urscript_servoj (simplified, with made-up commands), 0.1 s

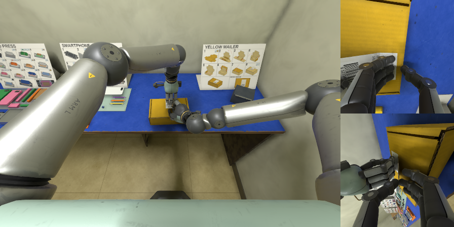R joints 86 36 -119 121 -1 -58 -66, 576 -19 120, 79 35 -50, -53 -3 -85, 0, tips 0 -5 143, 23 20 146, 0 10 144, -23 20 146. L joints 99 -9 -127 47 -63 27 -26, 675 -5 93, 10 1 -99, 99 4 10, 12, tips 0 16 145, 23 -14 146, 0 -14 146, -23 -13 146. Torso joints 722. Base. Head 0 52. Camera 128 -1 641, 61 0 -79, 0 -100 0
right: servoj([1.4969, 0.6364, -2.0849, 2.1174, -0.0102, -1.0191, -1.1546])
right: rq_move(255)
right: set_thumb([0.000, -0.005, 0.143])
right: set_index([0.023, 0.020, 0.146])
right: set_middle([0.000, 0.010, 0.144])
right: set_ring([-0.023, 0.020, 0.146])
left: servoj([1.7289, -0.1628, -2.2192, 0.8180, -1.1039, 0.4680, -0.4549])
left: rq_move(230)
left: set_thumb([0.000, 0.016, 0.145])
left: set_index([0.023, -0.014, 0.146])
left: set_middle([0.000, -0.014, 0.146])
left: set_ring([-0.023, -0.013, 0.146])
set_torso([0.722])
set_base([0.000, 0.000, 0.0000])
set_head([0.0008, 0.9074])

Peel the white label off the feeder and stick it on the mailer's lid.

right: servoj([1.4979, 0.6384, -2.0798, 2.1199, -0.0201, -1.0175, -1.1488])
right: set_thumb([0.000, -0.006, 0.143])
right: set_index([0.023, 0.021, 0.146])
right: set_middle([0.000, 0.011, 0.144])
right: set_ring([-0.023, 0.021, 0.146])
left: servoj([1.7157, -0.1670, -2.2270, 0.8101, -1.0963, 0.4614, -0.4548])
left: rq_move(226)
left: set_index([0.023, -0.017, 0.148])
left: set_middle([0.000, -0.015, 0.147])
left: set_ring([-0.023, -0.017, 0.148])
